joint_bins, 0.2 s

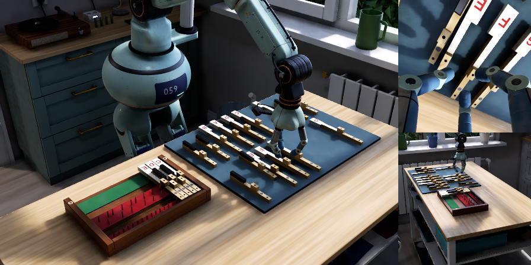R joints 1 56 68 0 51 -91, 623 -17 77, -1 0 -100, 1 100 0, 34, tips 0 -25 147, 21 13 146, -21 13 147. Torso joints 307. Base. Camera 1322 -957 837, -64 56 -52, 66 75 -1

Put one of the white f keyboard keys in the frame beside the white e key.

127 132 125 128 127 130 61 128 128 128 128 128 128 128 128 128 128 128 128 128
